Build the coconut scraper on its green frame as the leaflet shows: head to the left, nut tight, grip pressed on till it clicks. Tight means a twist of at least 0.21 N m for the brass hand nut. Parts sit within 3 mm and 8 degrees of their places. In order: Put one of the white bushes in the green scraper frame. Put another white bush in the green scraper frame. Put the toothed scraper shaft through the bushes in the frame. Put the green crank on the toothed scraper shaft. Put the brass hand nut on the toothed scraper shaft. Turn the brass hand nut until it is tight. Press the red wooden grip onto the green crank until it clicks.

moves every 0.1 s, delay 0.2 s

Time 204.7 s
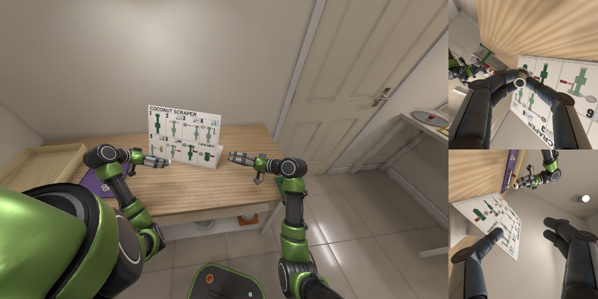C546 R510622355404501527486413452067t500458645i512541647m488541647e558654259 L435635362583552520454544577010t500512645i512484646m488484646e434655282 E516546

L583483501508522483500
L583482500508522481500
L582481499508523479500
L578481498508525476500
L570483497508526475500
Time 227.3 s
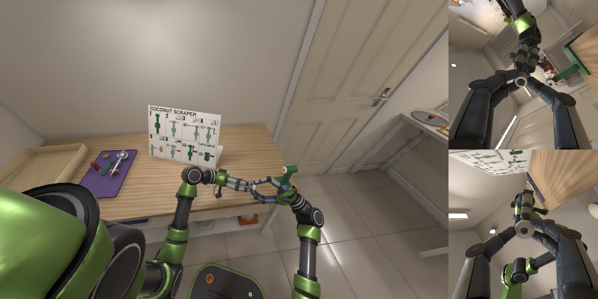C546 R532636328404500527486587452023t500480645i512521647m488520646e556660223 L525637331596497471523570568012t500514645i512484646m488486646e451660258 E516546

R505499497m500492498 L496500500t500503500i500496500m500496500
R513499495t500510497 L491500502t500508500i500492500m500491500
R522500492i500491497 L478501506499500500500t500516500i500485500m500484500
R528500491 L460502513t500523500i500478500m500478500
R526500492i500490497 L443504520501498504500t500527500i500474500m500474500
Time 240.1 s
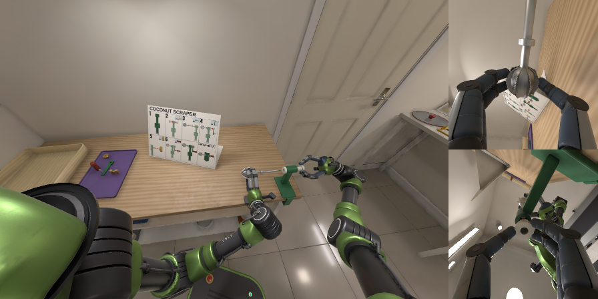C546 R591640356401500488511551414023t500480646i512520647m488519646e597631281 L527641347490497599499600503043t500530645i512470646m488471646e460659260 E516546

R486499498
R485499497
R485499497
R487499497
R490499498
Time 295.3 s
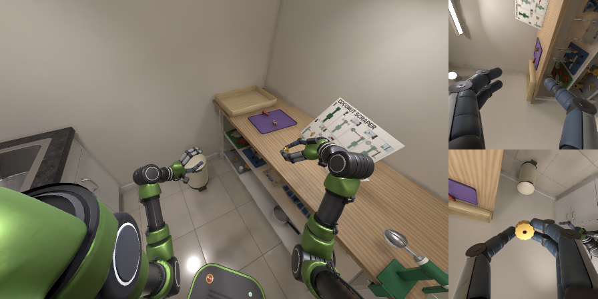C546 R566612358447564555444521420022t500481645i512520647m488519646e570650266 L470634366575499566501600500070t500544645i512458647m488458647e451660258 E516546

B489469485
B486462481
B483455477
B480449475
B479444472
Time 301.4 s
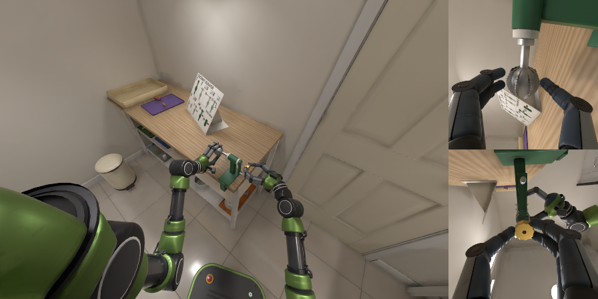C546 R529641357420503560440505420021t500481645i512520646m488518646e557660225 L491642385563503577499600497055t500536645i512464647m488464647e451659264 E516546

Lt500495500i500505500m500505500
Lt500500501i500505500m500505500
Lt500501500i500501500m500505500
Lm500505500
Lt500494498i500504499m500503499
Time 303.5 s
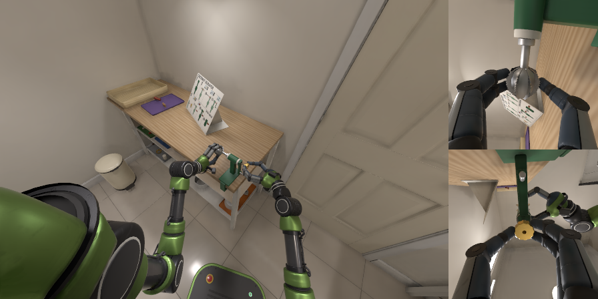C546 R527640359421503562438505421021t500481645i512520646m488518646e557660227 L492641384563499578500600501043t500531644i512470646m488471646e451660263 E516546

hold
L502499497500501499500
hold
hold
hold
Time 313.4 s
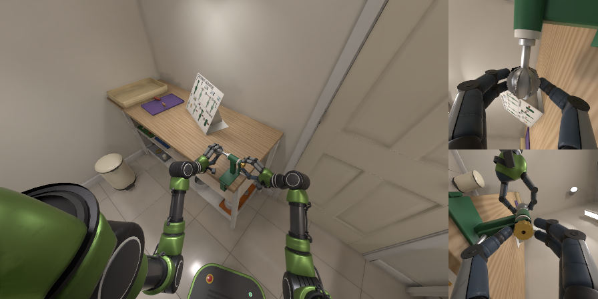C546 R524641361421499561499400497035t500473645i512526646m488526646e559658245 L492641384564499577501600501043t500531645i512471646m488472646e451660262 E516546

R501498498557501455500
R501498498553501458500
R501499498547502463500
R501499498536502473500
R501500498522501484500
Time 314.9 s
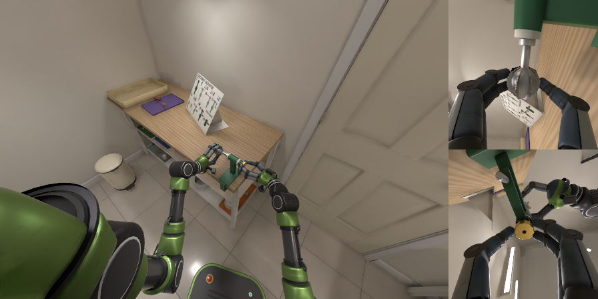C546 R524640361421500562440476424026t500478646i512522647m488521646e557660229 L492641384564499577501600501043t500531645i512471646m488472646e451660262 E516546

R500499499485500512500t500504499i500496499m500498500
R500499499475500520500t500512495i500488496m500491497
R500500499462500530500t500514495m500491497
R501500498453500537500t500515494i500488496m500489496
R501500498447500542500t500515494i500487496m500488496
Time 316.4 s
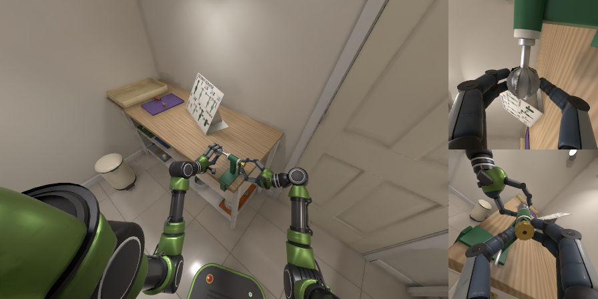C546 R524641360422500562550441563022t500481644i512520646m488519646e562655254 L492641384564499577501600501043t500531645i512471646m488472646e451660262 E516546

R501498497444499545500
R501498498445499545500
R501498498445499545500
R501498498445499545500
R501498498444499545500
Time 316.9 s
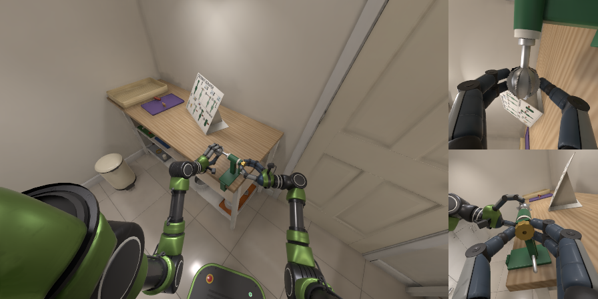C546 R523640360422500562558536573022t500481644i512520646m488519646e562656253 L492641384564499577501600501043t500531645i512471646m488472646e451660262 E516546

R502498498444500546500
R502498499444500546500
R502498499445500546500
R502498499445500545500
R502499499444500545500
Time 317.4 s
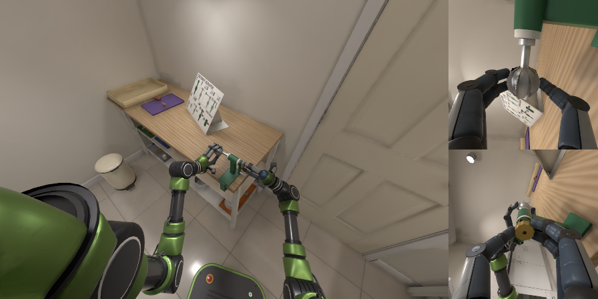C546 R524640360421501562512598515022t500481644i512520646m488519646e559658243 L492641384564499577501600501043t500531645i512471646m488472646e451660262 E516546

R502499499445501544500
R501499499450501540500
R502499498458501534500
R502499498472502523500
R502498499
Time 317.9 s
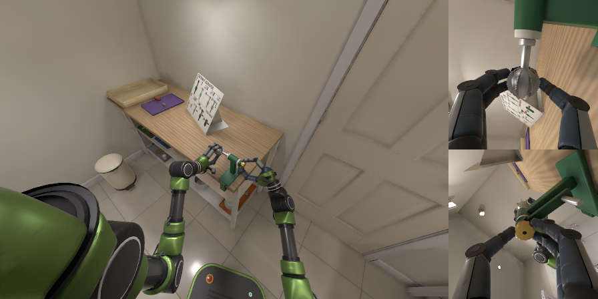C546 R524640361420501561460574446022t500481644i512520646m488519646e557660231 L492641384564499577500600501043t500531645i512471646m488472646e451660262 E516546

hold
hold
hold
hold
R501499498501500500500t500511496i500491497m500491497
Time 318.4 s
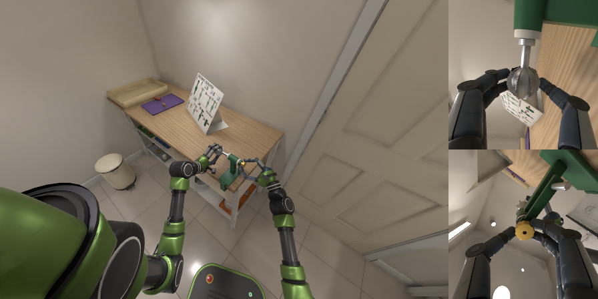C546 R524640361421500562451562438022t500481644i512520646m488519646e557660229 L492641384564499577501600501043t500531645i512471646m488472646e451660262 E516546

Rt500499500i500499500m500499500
R501499498503500499500t500499500i500501500m500501500
R501499498506500496500t500498500i500503500m500503500
R501499498515500489500t500497500i500504500m500504500
R501499498525500480500t500497500m500504500
R500499498538500470500i500502500
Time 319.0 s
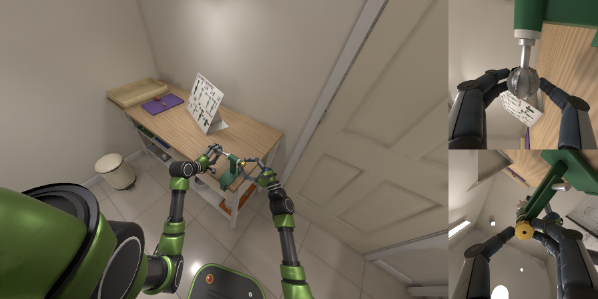C546 R524640361421500562453565441027t500478645i512523647m488521647e557660230 L492641384564499577501600501043t500531645i512471646m488472646e451660262 E516546

R500498498548501463500t500498500m500502500
R501498499554501459500t500498500i500501500
R501499498556500457500t500498500m500501500
R501499498556500456500
R500500498556499455500
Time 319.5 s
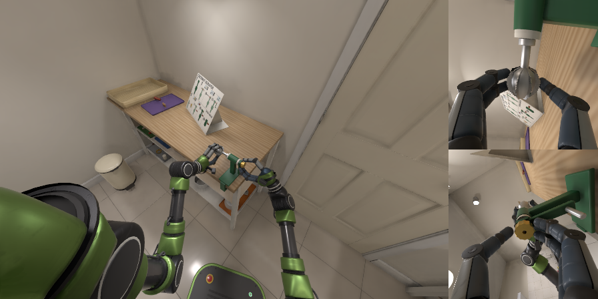C546 R524640360422500562498600498034t500474645i512526647m488525647e558659239 L492641384564499577501600501043t500531645i512471646m488472646e451660262 E516546

R499500498556499455500
R500501498556499455500
R500501498556499455500
R500501498556499455500
R501500499556499455500
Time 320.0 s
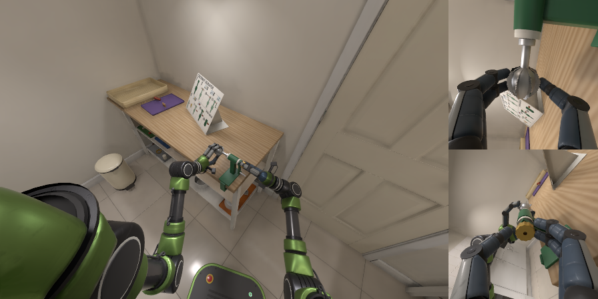C546 R523640360422499563548564560035t500474645i512526647m488526647e561656251 L492641384564499577501600501043t500531645i512471646m488472646e451660262 E516546

R501500499556499455500
R501500499556500455500
R500500499556500455500
R500500499555500455500
R501500499555500455500
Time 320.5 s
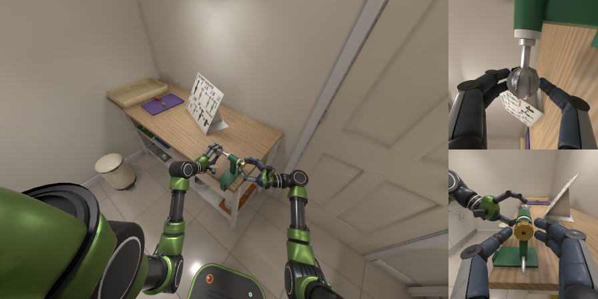C546 R524641360422499562559470574035t500474645i512526647m488526647e562655255 L492641384564499577501600501043t500531645i512471646m488472646e451660262 E516546

R501500499555500455500
R502499499556500455500
R501499499556500455500
R502499499556501455500
R501499499556501455500
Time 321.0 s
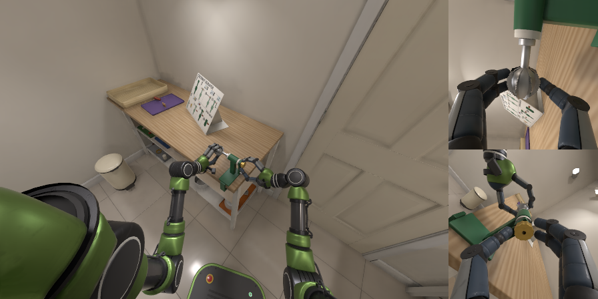C546 R524641360421499561517403520035t500474645i512526647m488526647e560657249 L492641384564499577501600501043t500531645i512471646m488472646e451660262 E516546

R501499498556501455500
R501498498557501455500
R501498498556501456500
R501498498551501461500
R501499499543501467500
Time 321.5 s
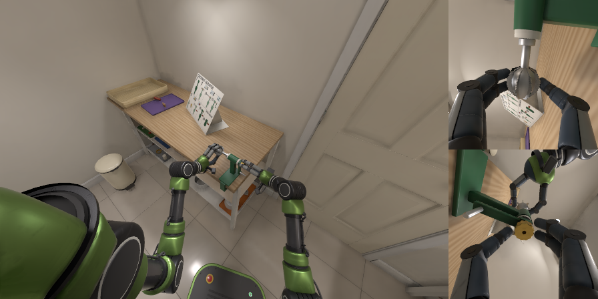C546 R524641361421500561459426446035t500474645i512526647m488526647e557659235 L492641384564499577501600501043t500531645i512471646m488472646e451660262 E516546

R501499499528501479500
R501500499515502489500
hold
hold
hold
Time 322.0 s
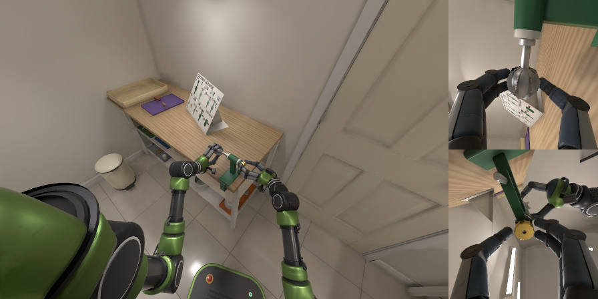C546 R524640361421500562440477424035t500474645i512526647m488526647e557660229 L492641384564499577501600501043t500531645i512471646m488472646e451660262 E516546

hold
Rt500504501i500495500m500495500
R501499498500499501500
R501499498499499501500t500504500i500495500m500495500
Rt500505500i500495500m500495500
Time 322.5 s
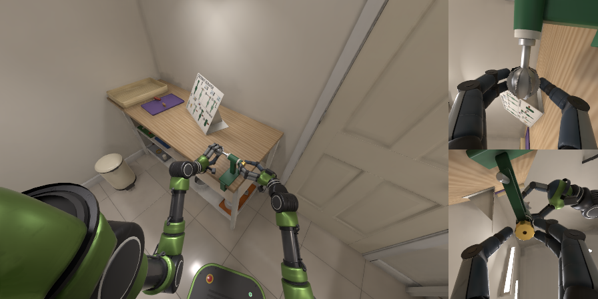C546 R524640361422500562439477424030t500476646i512523647m488522647e557660229 L492641384564499577501600501043t500531645i512471646m488472646e451660262 E516546

R501499499497500502500t500506500i500495500m500495500
R501499499494500505500t500501500i500499500m500499500
R500499499485500512500t500509496i500493497m500493497
R500500499475500520500t500517492i500486494m500486494 Lt500476494i500521493m500520494
R500500499462500530500t500523489i500482493m500482493
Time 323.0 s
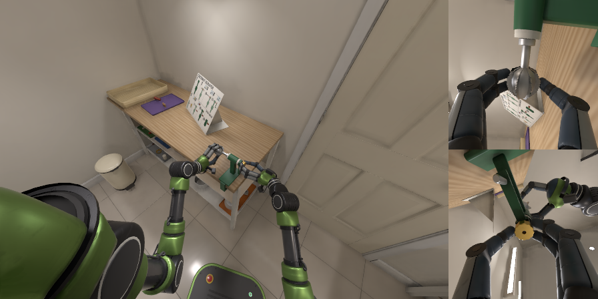C546 R524640361421500562441469425025t500479646i512520647m488520647e557660230 L492641384563499577501600501043t500531645i512471646m488472646e451660262 E516546

R501500498453500537500
R501500498447500541500t500521491i500482493m500482493
R500500497445499543500 Lt500474492m500519494
R500499497444499544500
R500499497443499544500
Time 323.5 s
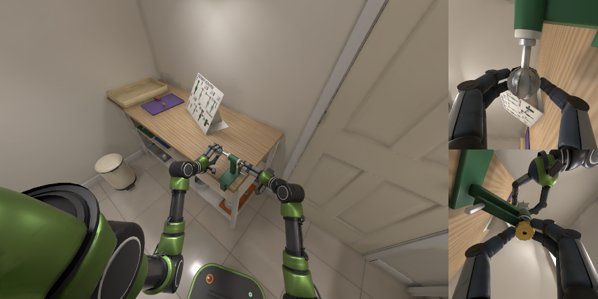C546 R524641361422499562473410465022t500481644i512520646m488519646e558659240 L492641384563499577501600501043t500532645i512472646m488473646e451660262 E516546

R500499497443499544500
R500499497444498544500
R501499497444498544500
R501498497444498544500
R501498497444498544500
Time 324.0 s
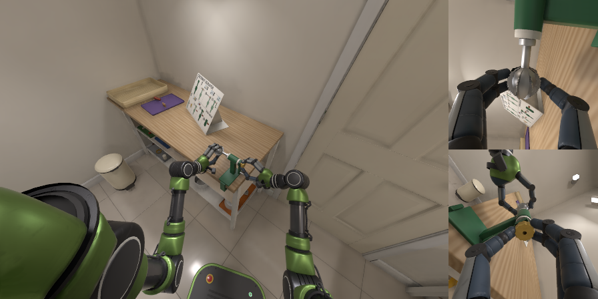C546 R523641360422499563533414540022t500481644i512520646m488519646e561656252 L492641384563499577501600501043t500532645i512472646m488473646e451660262 E516546

R501498497444499545500
R501498498444499545500
R501498498444499545500
R501498498444499546500
R501498498445499546500
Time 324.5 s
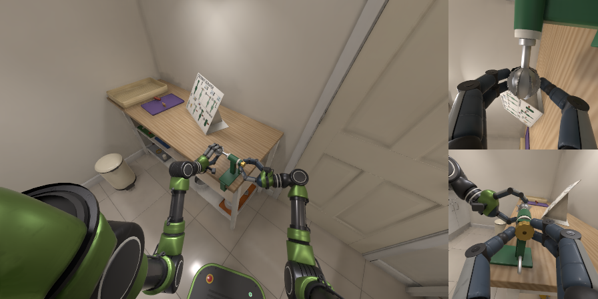C546 R523640360422501562562507578022t500481644i512519646m488519646e562655255 L492641384563499577501600501043t500532645i512472646m488473646e451660262 E516546

R501498498445499546500
R502498498445500546500
R502498498444500546500
R502498498444500546500
R502498499444500546500
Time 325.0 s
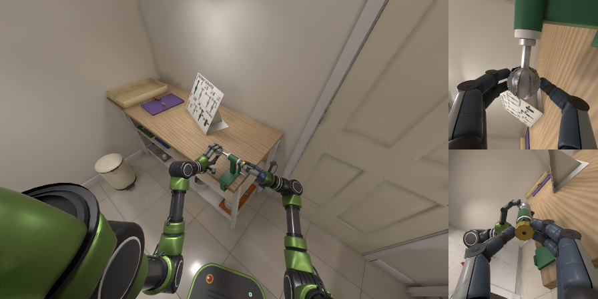C546 R523640360421501562535582544022t500481644i512519646m488519646e560657248 L492641384563499577501600501043t500532645i512472646m488473646e451660262 E516546

R502499499444500545500
R502499499444500545500
R502499499445501545500
R502499499450501541500
R502500498458502534500
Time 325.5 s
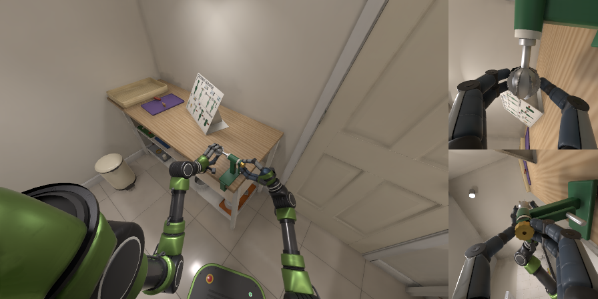C546 R523640361420501561477592469022t500481644i512519646m488519646e558659235 L492641384563499577501600501043t500532645i512472646m488473646e451660262 E516546

R502499499472502523500
hold
hold
hold
hold
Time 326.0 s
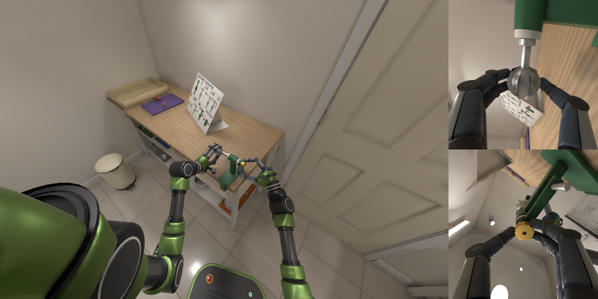C546 R524640361421500562452562438022t500481644i512519646m488519646e557660229 L492641384564499577501600501043t500532645i512472646m488473646e451660262 E516546

hold
Rt500511496i500491497m500491497
R501499498501500499500t500501500i500499500m500499500
R501499498502500498500t500499500i500501500m500501500
R501499498505500496500t500498500i500502500m500502500
R501499498515500489500t500497500i500503500m500503500
R501499498526500481500t500497500i500503500m500503500
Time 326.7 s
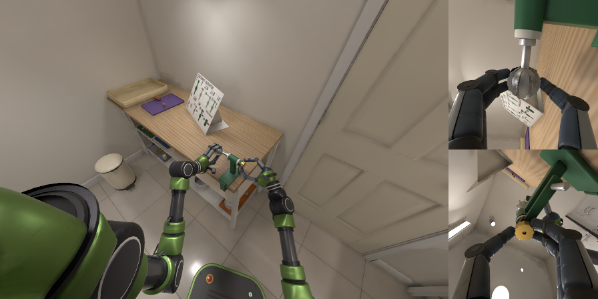C546 R524640361421500562452563439026t500478645i512521646m488521647e557660229 L492641384563499577501600501043t500532645i512472646m488473646e451660262 E516546

R500499498538500471500m500503500
R500498498548501463500
R501498498554501459500t500499500i500501500m500502500
R501498498556500457500t500498500i500501500
R501499498556500456500i500501500
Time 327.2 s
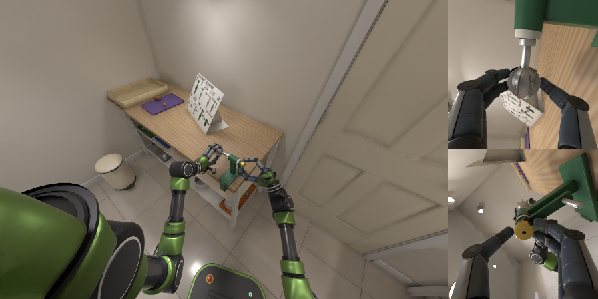C546 R523640360421500562480595474032t500475645i512524646m488524646e558659236 L492641384563499577501600501043t500532645i512472646m488473646e451660262 E516546

R500499498556500455500i500501500m500501500
R500500498556499455500
R499501498556499455500
R500501498556499455500
R500501498556499455500
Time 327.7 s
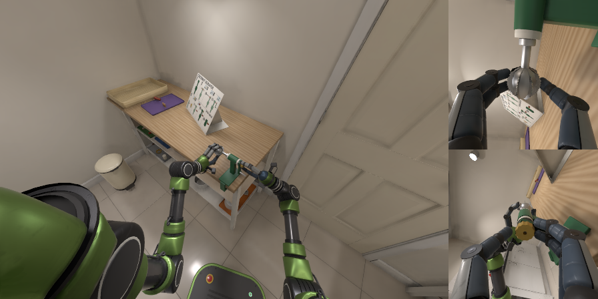C546 R523640360422499563539578549035t500473645i512526647m488526647e561657249 L492641384563499577501600501043t500532645i512472646m488473646e451660262 E516546

R501500499556499455500
R500500499556499455500
R500500499556500455500
R500500499555500455500
R501500499555500455500
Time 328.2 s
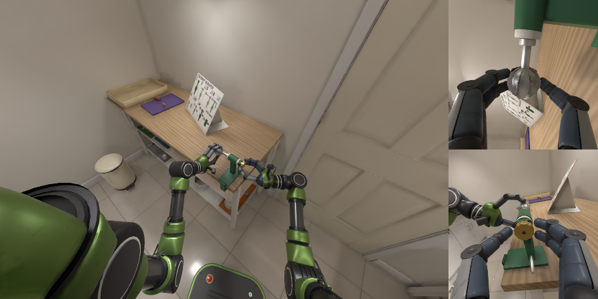C546 R523640360422499562562489578035t500473645i512526647m488526647e562655255 L492641384563499577501600501043t500532645i512472646m488473646e451660262 E516546

R501500499555500455500
R502500499556500455500
R501500499556500455500
R501499499556501455500
R501499499556501455500
